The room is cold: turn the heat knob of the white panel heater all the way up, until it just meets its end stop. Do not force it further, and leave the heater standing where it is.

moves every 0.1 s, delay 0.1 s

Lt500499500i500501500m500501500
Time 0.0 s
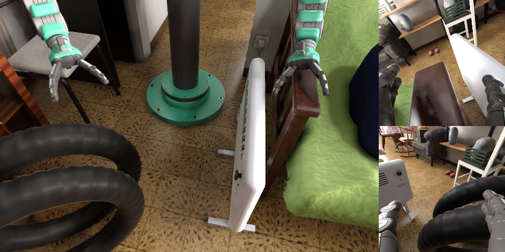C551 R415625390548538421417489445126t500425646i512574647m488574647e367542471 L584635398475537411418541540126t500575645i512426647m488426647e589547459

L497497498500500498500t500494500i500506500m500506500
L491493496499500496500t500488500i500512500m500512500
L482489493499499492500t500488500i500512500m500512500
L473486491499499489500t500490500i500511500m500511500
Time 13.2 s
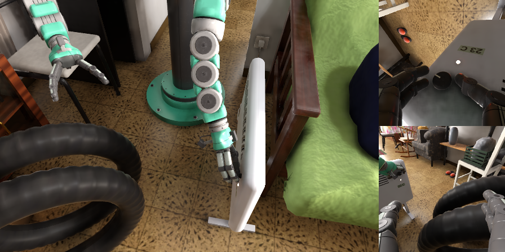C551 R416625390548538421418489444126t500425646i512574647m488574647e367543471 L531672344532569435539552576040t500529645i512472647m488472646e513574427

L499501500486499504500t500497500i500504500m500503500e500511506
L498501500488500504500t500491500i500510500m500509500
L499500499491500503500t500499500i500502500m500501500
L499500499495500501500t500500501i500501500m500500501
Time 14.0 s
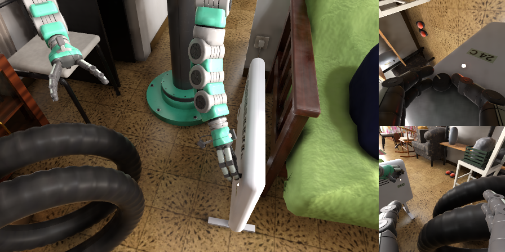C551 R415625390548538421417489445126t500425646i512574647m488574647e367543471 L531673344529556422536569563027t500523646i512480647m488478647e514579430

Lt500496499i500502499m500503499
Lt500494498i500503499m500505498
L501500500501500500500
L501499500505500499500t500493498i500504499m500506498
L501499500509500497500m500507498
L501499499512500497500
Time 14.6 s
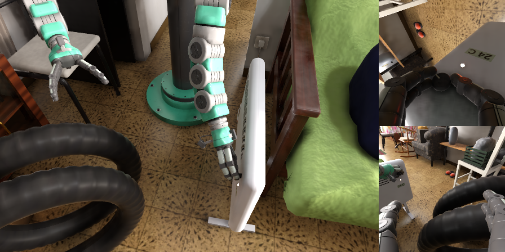C551 R415625390548538421417489445126t500425646i512574647m488574647e367543471 L531673344530559425537565566023t500521645i512485646m488478647e514578430

R500500500 L501498499513500497500
L500497499513500496500
L501497498512501496500
L501498498512501497500
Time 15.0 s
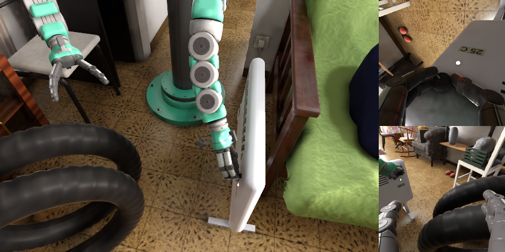C551 R416625390548538421417489445126t500425646i512574647m488574647e367543471 L531672344533571437540550577022t500522645i512486645m488479647e511575428

R500500500 L501499499513501497500m500506499
L500499499513501497500
L500499499511501497500
L499499499510501498500t500496499i500498501m500505499
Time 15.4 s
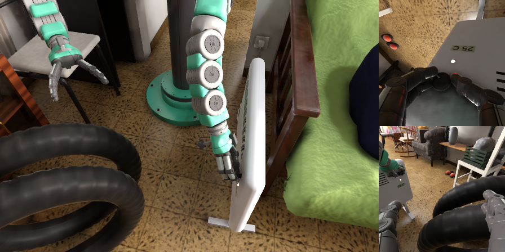C551 R415625390548538421417489445126t500425646i512574647m488574647e367542471 L531672344536580451542533584022t500522646i512486645m488479647e514574424

L499500499508501498500t500494498i500499500
L499501500506501499500
hold
L499500500m500506498
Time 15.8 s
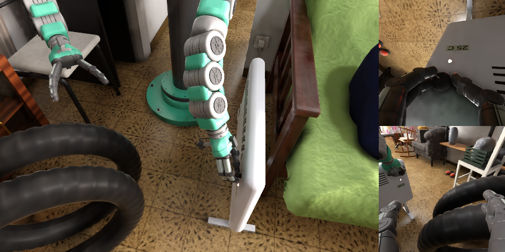C551 R415625390548538421417489445126t500425646i512574647m488574647e367543471 L531672344537584459544523587023t500522646i512485645m488479647e516577423

Lm500505498
Lm500506498
Lt500495499m500505499
Lt500498500m500502500
L498500500t500501500m500499500
Lt500501500i500498500m500499500
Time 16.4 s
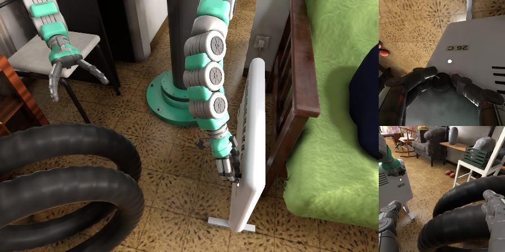C551 R415625390548538421417489445126t500425646i512574647m488574647e367543471 L531672344537584459544523587023t500522646i512485645m488478647e516578423

L498500500t500502500i500497500m500498500
L498499501t500502500i500497500m500497500
L497500501t500505499i500493500m500495500
L493499502t500510500i500486501m500490500
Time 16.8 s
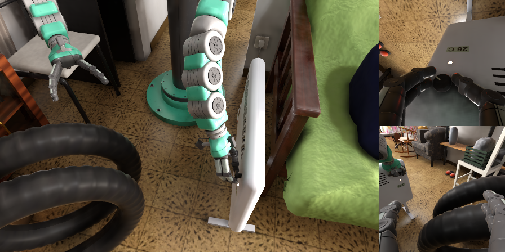C551 R415625390548538421417489445126t500425646i512574647m488574647e367543471 L530672344536584459544523587028t500525646i512483645m488476647e516578423

L488498503t500514500i500481501m500486500
L481495506t500517500i500479501m500483500
L475491509t500513500i500483501m500486500
L470486511
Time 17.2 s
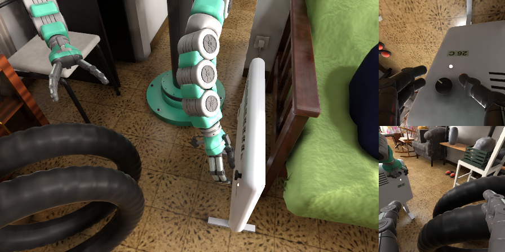C551 R415625390548538421417489445126t500425646i512574647m488574647e367543471 L525671345536584459544523587057t500538646i512465646m488463647e512576424

L468483513i500495500
L470483514
L474483513
L481485509
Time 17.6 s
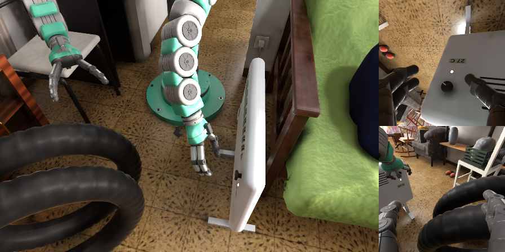C551 R415625390548538421417489445126t500425646i512574647m488574647e367543471 L512664351536583458545524586074t500546646i512455647m488455647e503567427

L487489507
L494495504
L498498502
hold
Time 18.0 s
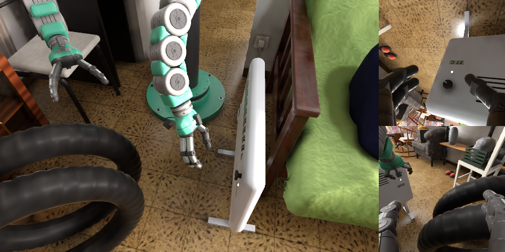C551 R415625390548538421417489445126t500425646i512574647m488574647e367543471 L506660354536583459544524587074t500546646i512455647m488455647e499562429

hold
hold
hold
hold
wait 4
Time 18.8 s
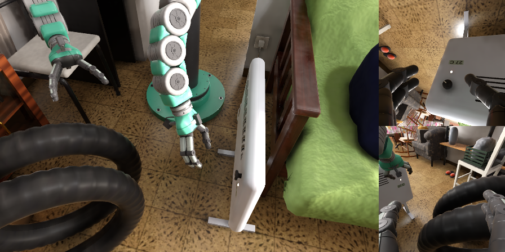C551 R415625390548538421417489445126t500425646i512574647m488574647e367543471 L506660354537584459544523587074t500546646i512455647m488455647e499562429

hold
hold
hold
hold
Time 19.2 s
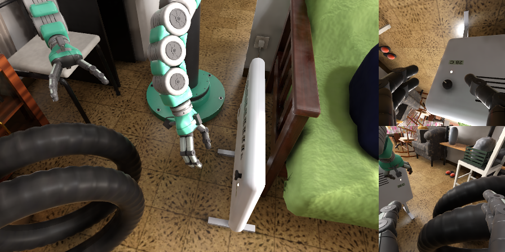C551 R415625390548538421417489445126t500425646i512574647m488574647e367543471 L506660354537584459544523587074t500546646i512455647m488455647e499562429

hold
hold
hold
hold
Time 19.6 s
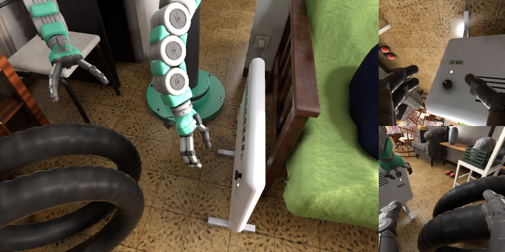C551 R415625390548538421417489445126t500425646i512574647m488574647e367543471 L506660354536584459544523587074t500546646i512455647m488455647e499562429

done
